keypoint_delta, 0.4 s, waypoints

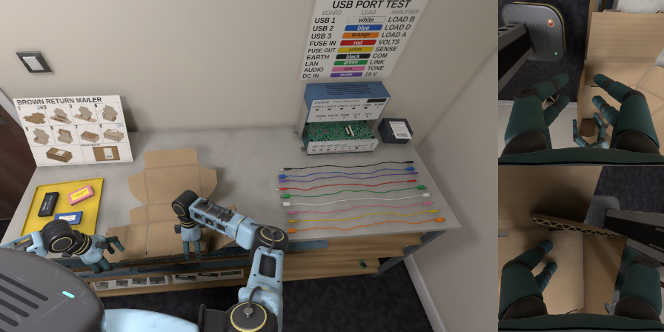R -171 967 342, 4 95 -31, 10 -32 -94, 73, tips 19 -46 131, 19 43 131, -19 43 131, -19 -46 131. L -425 913 288, 30 95 4, -13 0 99, 33, tips 18 25 131, 19 -25 131, -19 -26 132, -19 26 131. Base. Camera 1849, 2 80 60, 100 -3 0

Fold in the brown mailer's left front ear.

R501509504503490466497506523t500513500i500481499m500480498r500520499 L497550542514496504515495495i500500500m500500500r500500500
